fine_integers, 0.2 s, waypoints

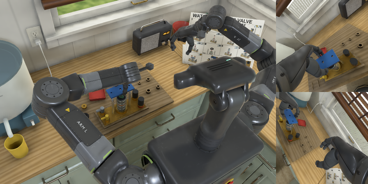R 458 -292 302, 0 -1 -100, 85 52 0, 52, tips 15 13 124, 24 80 125, 6 81 125, -10 40 66, -22 39 60. L 467 14 185, 0 0 -100, -100 -2 0, 50, tips 15 -15 124, 24 -79 125, 6 -79 125, -10 -42 57, -22 -41 52. Base. Camera -178 337 994, 55 -36 -75, -50 -87 5
45804,-29226,30167,15302,27355,-118,5229,1519,1330,12418,2364,8048,12550,600,8070,12501,-1009,4005,6591,-2165,3891,5960,46684,1403,18465,22475,-21947,21,4954,1488,-1478,12422,2381,-7930,12548,636,-7936,12521,-977,-4164,5696,-2173,-4114,5179,0,0,0

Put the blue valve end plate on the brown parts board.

45807,-29228,30165,15302,27354,-125,5229,1525,1369,12424,2371,7997,12557,596,8029,12520,-1012,4012,6582,-2139,3891,5965,45997,4708,19062,22465,-21953,-2,3491,1590,-2605,12316,2340,-7315,12500,608,-7331,12391,-977,-4264,5596,-2173,-4214,5079,-4,4,1
